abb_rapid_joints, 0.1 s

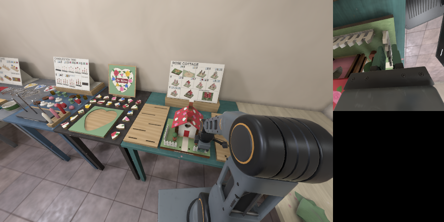R joints 9 4 136 0 40 96, 358 -48 45, 0 0 -100, -97 25 0, 19. Torso joints 414. Base. Camera 25 163 630, 75 -3 -66, -4 -100 0
MoveAbsJ [9.1,3.9,136.1,-0.2,40.0,95.8], vmax, fine, tool0;
g_MoveTo 18.7;
Set_torso [414.1];
Set_base [0.0,0.0,0.0];

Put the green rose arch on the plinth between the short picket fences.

MoveAbsJ [9.5,-1.0,133.7,-0.1,47.3,95.4], vmax, fine, tool0;
